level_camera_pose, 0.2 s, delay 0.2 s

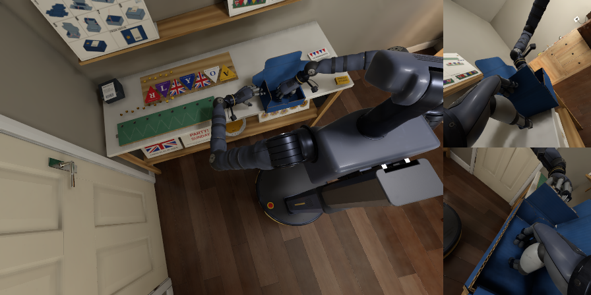R 263 1039 637, -1 100 0, -97 -1 -25, 30, tips 15 24 124, 20 69 125, 4 69 125, -13 70 121, -27 72 109. L 93 974 606, 59 76 26, -69 65 -31, 82, tips 19 -1 126, 23 -102 125, 4 -94 126, -12 -90 124, -27 -75 110. Base. Camera 1806, -10 94 32, 99 10 0
R566760409499600500403499475030t500500500i500500500m500500500r500500500l500500500 L523744401559576526431565469082t500500500i500500500m500500500r500500500l500500500 B500500500

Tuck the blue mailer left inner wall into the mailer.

R567762409500600500403500475033t501499500i500501500 L524744402559576526430565469093t495505498i497503500m500497499r500490498l499477496
